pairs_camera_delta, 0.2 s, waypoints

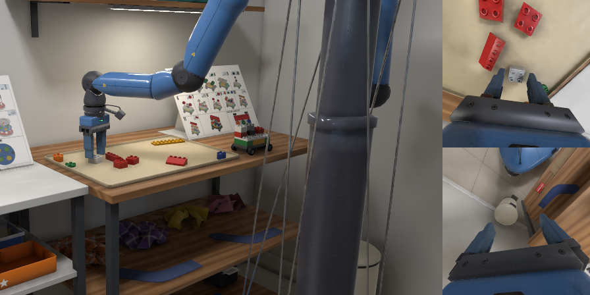R 441 -86 1925, -4 97 24, -100 -4 -2, 94. L -404 16 1693, -5 97 24, -41 20 -89, 48. Base. Camera 487, 4 -97 -25

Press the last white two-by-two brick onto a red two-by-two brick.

R: position x=+0 y=+0 z=+0 | L: position x=-1 y=+11 z=+3 rotation rx=+0.0 ry=+0.0 rz=+0.1
